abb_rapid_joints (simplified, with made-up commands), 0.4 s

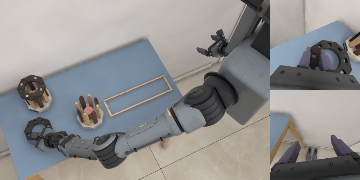R joints -49 -8 -1 129 9 -28 163, 317 -263 127, 77 -14 -62, -6 -99 15, 94. L joints 44 61 -96 53 10 -15 -68, 557 682 67, 71 38 -59, 46 -89 -1, 28. Torso joints 523. Base. Camera -79 687 1493, 30 -33 -90, -70 -71 2
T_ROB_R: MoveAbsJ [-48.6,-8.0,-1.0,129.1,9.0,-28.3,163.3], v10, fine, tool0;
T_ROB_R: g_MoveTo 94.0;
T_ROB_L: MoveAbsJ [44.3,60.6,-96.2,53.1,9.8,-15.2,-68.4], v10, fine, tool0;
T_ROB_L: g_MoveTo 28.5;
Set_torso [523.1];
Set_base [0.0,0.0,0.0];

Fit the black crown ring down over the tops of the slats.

T_ROB_R: MoveAbsJ [-48.5,-8.1,-1.1,129.1,9.0,-28.3,163.2], v10, fine, tool0;
T_ROB_L: MoveAbsJ [49.2,76.4,-93.1,85.4,3.5,-32.8,-70.9], v400, fine, tool0;
T_ROB_L: g_MoveTo 0.4;
Set_base [-0.1,0.0,0.0];
